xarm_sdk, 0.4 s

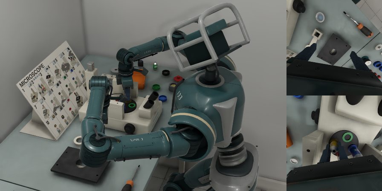R 432 -192 104, -1 0 -100, -49 87 0, 23. L 392 154 180, 1 0 -100, -39 92 0, 110. Base. Camera -169 1226 1161, 29 -77 -56, -94 -34 -1
right.set_servo_cartesian([431.5, -191.7, 103.9, 179.9, -0.5, -150.8])
right.set_gripper_position(179)
left.set_servo_cartesian([391.8, 154.2, 180.0, 180.0, 0.5, -157.1])
left.set_gripper_position(850)
base.move(0.0, 0.0, 0.0)

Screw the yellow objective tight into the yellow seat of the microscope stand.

right.set_servo_cartesian([432.9, -192.6, 103.9, 179.9, -0.4, -201.4])
right.set_gripper_position(0)
left.set_servo_cartesian([391.9, 154.4, 179.8, 180.0, 0.5, -157.1])
base.move(-0.2, 0.0, 0.0)
